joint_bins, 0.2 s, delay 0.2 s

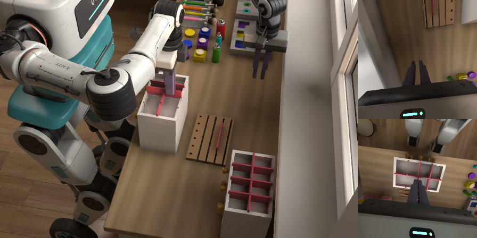R joints 101 21 -94 113 -81 85 -94, 357 -33 188, 0 1 -100, -9 100 1, 3. L joints 92 26 -103 66 -84 80 -47, 580 191 106, 0 0 -100, -100 -8 0, 13. Torso joints 345. Base. Camera 638 -865 1090, -19 62 -76, 95 30 0

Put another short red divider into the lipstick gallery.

128 128 128 127 128 128 127 0 128 128 128 128 128 128 128 26 128 128 128 128
